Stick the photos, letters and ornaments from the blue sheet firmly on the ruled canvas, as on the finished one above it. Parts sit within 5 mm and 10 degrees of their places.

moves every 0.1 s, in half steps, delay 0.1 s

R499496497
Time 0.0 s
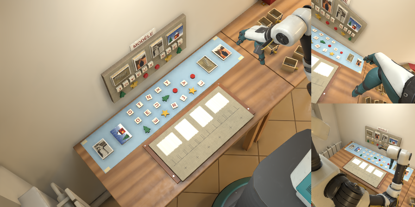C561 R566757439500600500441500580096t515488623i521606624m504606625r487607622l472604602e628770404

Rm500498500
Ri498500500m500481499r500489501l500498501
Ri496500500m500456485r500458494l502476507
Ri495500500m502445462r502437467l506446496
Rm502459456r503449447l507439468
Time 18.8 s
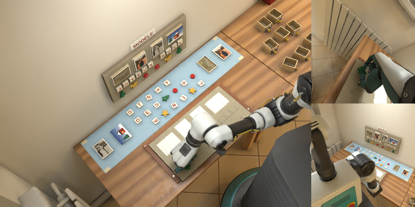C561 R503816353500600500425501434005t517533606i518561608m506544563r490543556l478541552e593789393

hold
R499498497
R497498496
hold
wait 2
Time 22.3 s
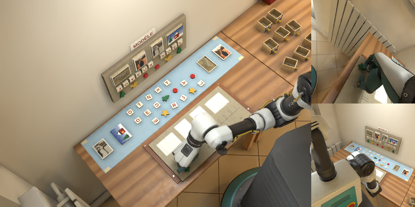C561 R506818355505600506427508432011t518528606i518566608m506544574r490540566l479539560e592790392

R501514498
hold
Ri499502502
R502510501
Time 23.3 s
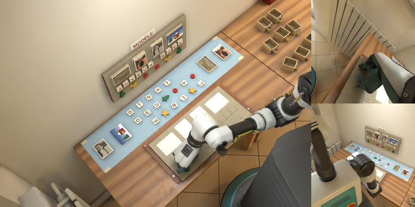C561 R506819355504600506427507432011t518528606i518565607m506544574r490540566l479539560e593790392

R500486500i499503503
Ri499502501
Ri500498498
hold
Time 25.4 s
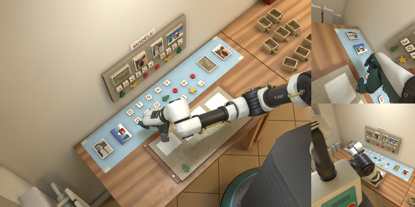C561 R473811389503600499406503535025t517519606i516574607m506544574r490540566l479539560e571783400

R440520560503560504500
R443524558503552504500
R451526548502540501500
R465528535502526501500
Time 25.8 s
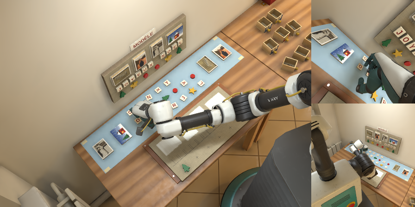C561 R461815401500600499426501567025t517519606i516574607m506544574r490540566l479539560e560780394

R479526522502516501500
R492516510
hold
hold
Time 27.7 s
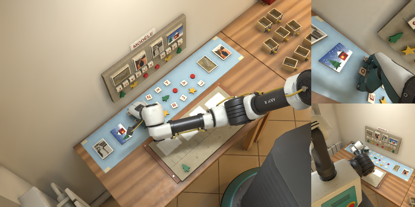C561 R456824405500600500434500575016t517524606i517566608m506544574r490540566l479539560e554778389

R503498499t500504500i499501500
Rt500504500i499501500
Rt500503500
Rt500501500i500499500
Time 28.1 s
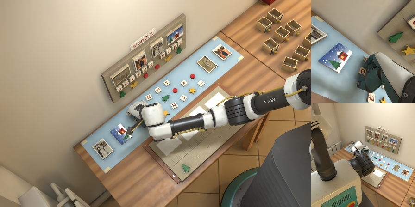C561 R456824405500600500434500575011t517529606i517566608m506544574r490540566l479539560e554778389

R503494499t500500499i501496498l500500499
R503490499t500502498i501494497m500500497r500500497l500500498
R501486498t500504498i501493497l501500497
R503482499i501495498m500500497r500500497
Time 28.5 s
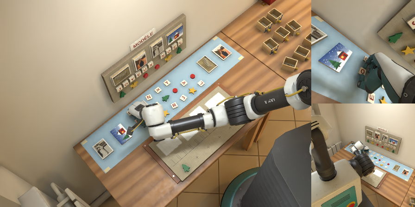C561 R456824405500600500434500575010t517529606i518564607m506544572r490540565l479539559e554778389

R510470499t501506498i501494498m500500497r500500497l501501497
R523456499m500500497r500500497
R549448497t501507497m500500497r500500497l500500498
R579448498m500500497r500500497l500500498
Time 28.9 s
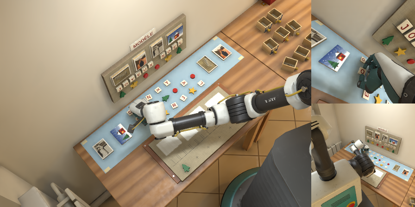C561 R459818405500600500434500575010t518529607i518564607m506544569r490540561l479540555e555778391

R604456498
R621464496m500500497r500501498l500501498
R630474496
R633482495
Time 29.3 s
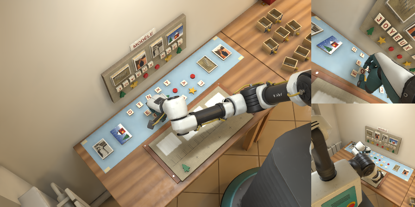C561 R480810405499600500434499575010t518529606i518564608m506544565r490540558l479540553e570781403

R631490494m500501498r500501498l500501498
R629496493
R629500493
R631504494r499502499l500501500
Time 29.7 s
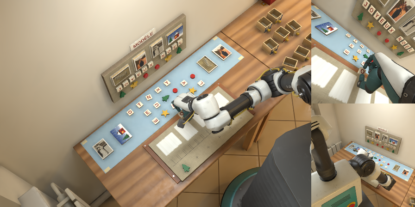C561 R506808404499600500434499575010t518529606i518564608m506545563r491541556l478541551e591778418

R628508495
R624514495
R609518493
R592522494
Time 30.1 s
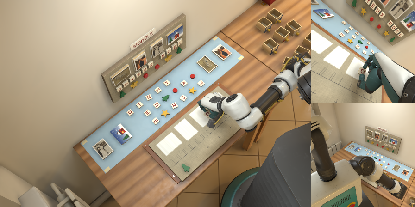C561 R531810403500600500434500575010t518529606i518564608m506545563r490543556l478542551e613770426

R563524493
R540526494
R518518496
hold
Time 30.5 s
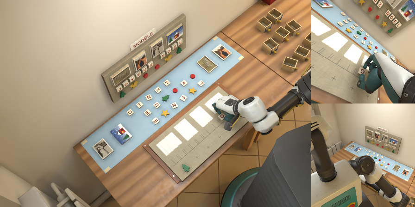C561 R543815403500600500434500575010t518529606i518564608m506545563r490543556l478542551e631768420

hold
hold
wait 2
R497498496
R496500495
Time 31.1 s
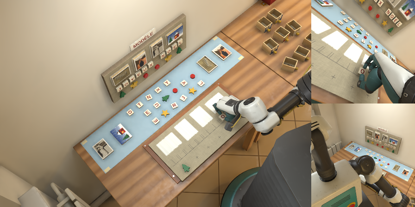C561 R543816403500600500434500575010t518529606i518564608m506545563r490543556l478542551e632768419

R496500495
hold
hold
hold
R499508497498498504500
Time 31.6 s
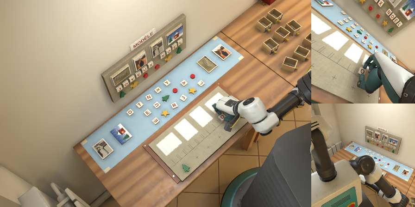C561 R543816403500600500434500575010t518529606i518564608m506545563r490543556l478542551e632768419

R498518499497496505500
R500520500
R500512500499498502500
hold
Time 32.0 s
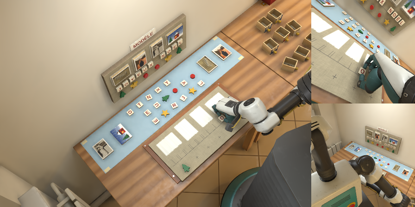C561 R543819403498600498433500574010t518529606i518564608m506545563r490543556l478542551e633767420

hold
hold
Rt500503499i501497499
Rt500499500i500499500
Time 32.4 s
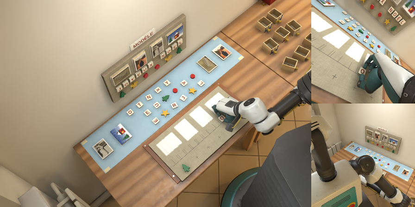C561 R543820403497600498432500574010t518529606i518564608m506545563r490543556l478542551e634766420

Rt500498500i500502500
Rt500495501i499504500
Rt499497500m500500501r500500501l500500501
Rm500499505r500499504l501498503
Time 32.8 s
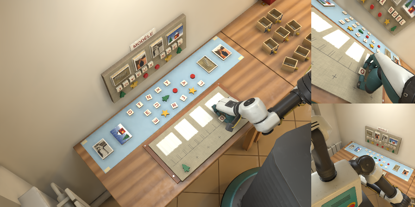C561 R543820403497600498432500574015t518526607i517567608m506545563r490543556l478542551e634766420

Ri500501500m500498507l501497504
Rm500499507r500498506l500499504
R500494496498500499500m500500506r500500504l500500502
R500486496497500496500r500500503l500500502
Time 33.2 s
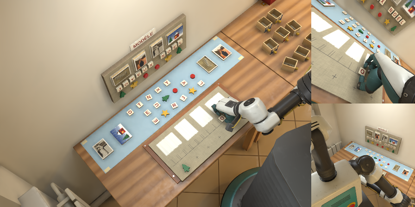C561 R543820403497600498432500574015t517525606i517568608m506543570r490541562l478540556e634766420

R507484488496500495500m500500503r500500502
R515488476496500495500r500500502l500500502
R520494472m500500501r500500502
R512498482l501500502
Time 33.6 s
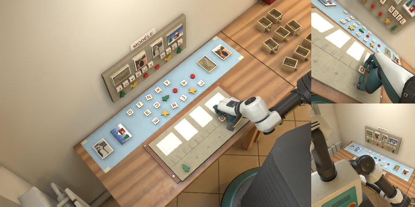C561 R545818400500600495432504574015t517525606i517568608m506543574r490541564l478540558e634766420

R502502492r500499501
R498508499r500499501
R496512498l500499501
R499514497
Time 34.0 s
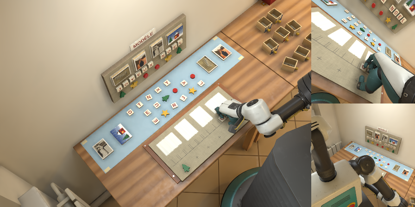C561 R546819399500600495432504574015t517525606i517568608m506543574r490540566l479540559e637769415

R500512496
R502510496499500497500
R502506496i499501502
R501500498i499501503
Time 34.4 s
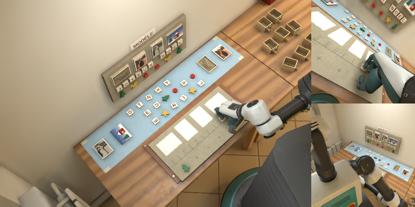C561 R546820399499600495432503574015t517525606i517568606m506543574r490540566l478539560e637769413

R502494496
R502486496i499502503
R502486496
R499490497i500501500
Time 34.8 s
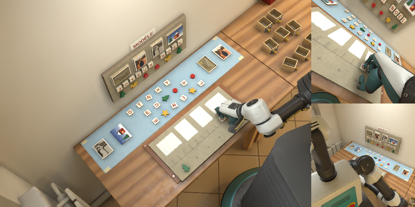C561 R546818399501600495432504574016t517525606i517569609m506543574r490540566l478539560e637769415

Ri500499499
hold
Ri500499499
R497494496t500494500i500505499
R491482500t498490501i499509499
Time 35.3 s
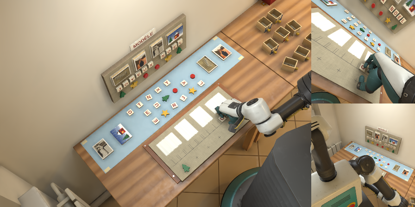C561 R546818399501600495432504574016t517525606i517569608m506543574r490540566l478539560e637768416

R482468504499504502500
R464464512497510505500t499496500
R448466520496516507500
R436472524495520509500
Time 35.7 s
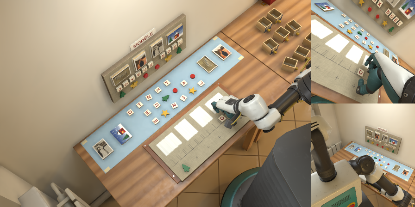C561 R541812401498600493436504576029t515516607i516577607m506543574r490540566l478539560e630765424

R431480526494524511500
R426486528493528512500
R417488530493534517500
R402492537493540521500
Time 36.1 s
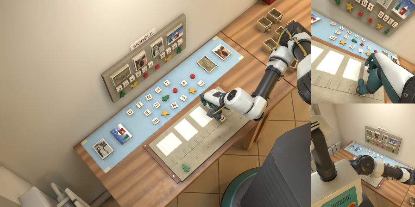C561 R527809407489599490449503586029t516516607i516578607m506543574r490540566l478539560e605750444

R390498542494546524500
R386502545495548525500
R387508543496544523500
R385512544501534519500
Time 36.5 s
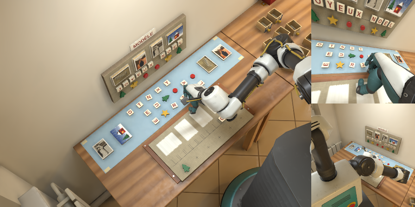C561 R505809417471595492478501598029t516516607i516578607m506543574r490540566l478539560e595758439

R384518546501524514500
R386522545501512507500
R395524543501504503500
R407526536
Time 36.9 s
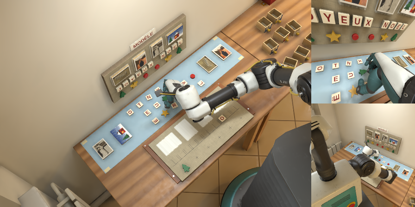C561 R481813426463593496493501600029t516516607i516578607m506543574r490540566l478539560e582772424

R428530527
R452530517
R475526509
R489514503
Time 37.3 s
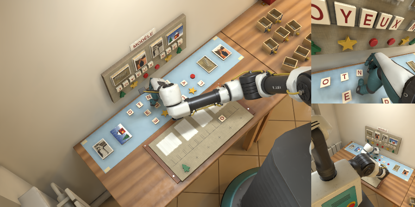C561 R468819432463593497493501600029t516516607i516578607m506543574r490540566l478539560e570775414

hold
hold
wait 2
R503496499
R504496500
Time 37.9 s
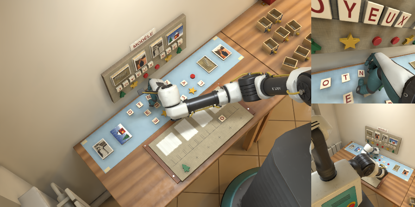C561 R467820432463593497492500600029t516516607i516578607m506543574r490540566l478539560e568776412

hold
hold
hold
R499508497t501505499i501495500
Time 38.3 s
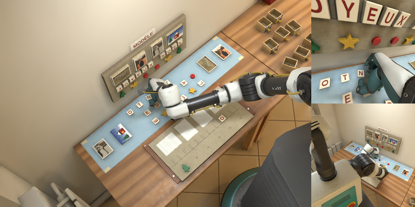C561 R467820433463593497492500600029t516516607i516578607m506543574r490540566l478539560e569776413

R497518496
R499520497i501495500
R499510497t500503500i500495500
R501504498i500495500
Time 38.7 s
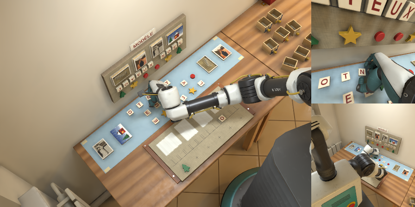C561 R467824433463593497492500600022t516521606i517572607m506543574r490540566l478539560e568777411

R501500498i500495500
Rt501503500i501495500
Rt501503500i501495500
Rt501504500i500501500
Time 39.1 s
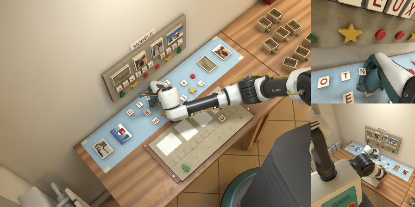C561 R467825432463593497492500600016t517524606i517567608m506543574r490540566l478539560e568777410

Rt501504500
Rt500504500
Rt500499500i500498500
Rt500501499i500496499m500500499r500500499l501500499
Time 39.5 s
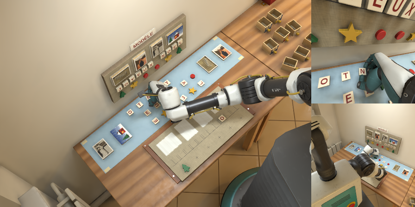C561 R467824432463593497492500600013t517528606i517568608m506543574r490540566l478539560e568777410

Rt500502498i501494498m500500497r500500497l501500497
R501498498t500503499
Rt500501500i500497499m500500497r500500497l501500497
R501494498t500502500i500497499m500500497r500500497l501500497
R501492498t500503499i500496498m500500497
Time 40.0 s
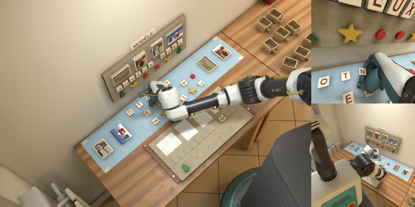C561 R467825432463593497492500600013t517527606i517567608m506543571r490540563l479539557e568777410

R501488498t501504498i501494498m500500497r500500497l500500498
R504482497t501504499m500500497r500500497l500500498
R507470495500498500500t500502500i500498500m500500497l500501498
R515460493500496500500m500501498r500501499l500501499
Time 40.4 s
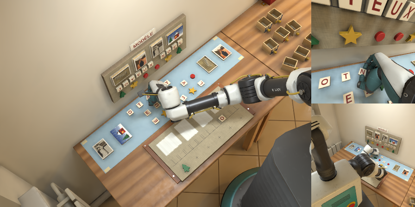C561 R467823432463593497492500600010t518528606i518564607m506543567r490540560l479539554e568776411

R536452483500492500500r500502500l500502500
R559452471501488498500t500502499i501497499m500501501l500501501
R582456458501482498500t500503499i501496499m500500501
R598464451501476498500
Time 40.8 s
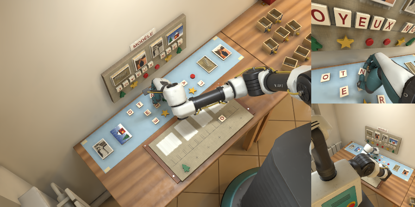C561 R473815429463593496488500599010t517529607i518564607m506544566r490541559l479541553e575774419

R604474448500470496500t500504498i500495498m500500499r499501499l500500499
R607482447500468496500t500505498m500500498r499501498l500501498
R602490447500468496500i501494497m500501497
R600494447500468496500t500506497i501493497r500501498
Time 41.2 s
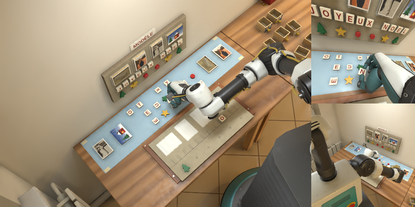C561 R493809420466593490470499595010t517529607i518564608m506544565r490542558l478541553e590761436

R594498449500468496500l500500499
R591504447501470494500
R582508449500474496500e536474513
R574510456499478497500e600548484
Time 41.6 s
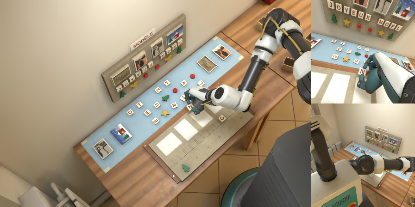C561 R513809410471594484450499587010t517529607i518564608m506545563r490543556l478542551e591736450

R569510462501482498500t500505498i501494498
R566512463501484498500t500503498i501496498
R563516464501486498500i501497499m500499501r500500501l501500501
R555520466501488498500t500502498m500499502r500499502l501499502
